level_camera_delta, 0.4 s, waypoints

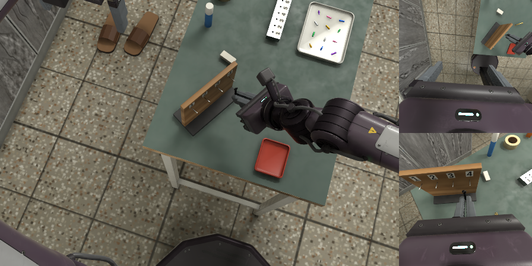R 106 831 318, -46 73 50, 74 0 67, 4. L -164 514 333, 0 100 0, 95 0 -31, 110. Camera 925, 2 96 27, 100 -2 0

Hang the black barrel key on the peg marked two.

R456500462491500491499 L498500500500500500500
